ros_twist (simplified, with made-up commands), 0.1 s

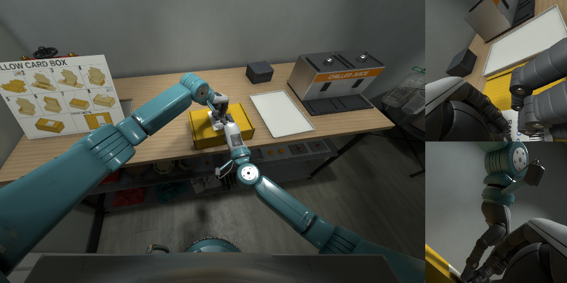R 557 -44 866, 84 19 -50, 49 10 87, 17, tips 15 31 124, 22 63 125, 4 64 126. L 623 -28 849, 2 -1 -100, -76 65 -3, 8, tips 15 -35 125, 21 -59 125, 4 -58 125. Base. Head 0 54. Camera 148 0 1329, 58 0 -81, 0 -100 0

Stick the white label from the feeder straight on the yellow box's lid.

right_twist: {linear: {x: -0.112, y: -0.137, z: 0.040}, angular: {x: 0.00, y: 0.00, z: 0.00}}
right_gripper: {position: 0.017}
right_thumb: {thumb_x: 0.000, thumb_y: 0.000, thumb_z: 0.000}
right_index: {index_x: 0.000, index_y: 0.000, index_z: 0.000}
right_middle: {middle_x: 0.000, middle_y: 0.000, middle_z: 0.000}
left_twist: {linear: {x: -0.003, y: 0.000, z: 0.024}, angular: {x: 0.00, y: 0.00, z: 0.00}}
left_gripper: {position: 0.007}
left_thumb: {thumb_x: 0.000, thumb_y: 0.000, thumb_z: 0.000}
left_index: {index_x: 0.000, index_y: 0.000, index_z: 0.000}
left_middle: {middle_x: 0.000, middle_y: 0.000, middle_z: 0.000}
cmd_vel: {linear: {x: 0.000, y: 0.000}, angular: {z: 0.00}}
head: {pan: 0.00, tilt: 0.00}
